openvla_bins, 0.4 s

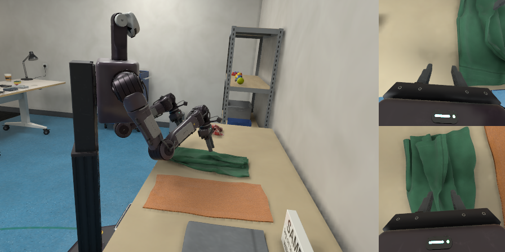R 121 120 1427, 28 94 19, -26 27 -93, 44. L -41 22 1645, 41 90 15, -25 27 -93, 48. Base. Camera 1417, 6 -95 -29

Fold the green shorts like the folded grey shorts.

130 146 141 127 135 134 103 128 128 128 128 128 128 112 128 128 128
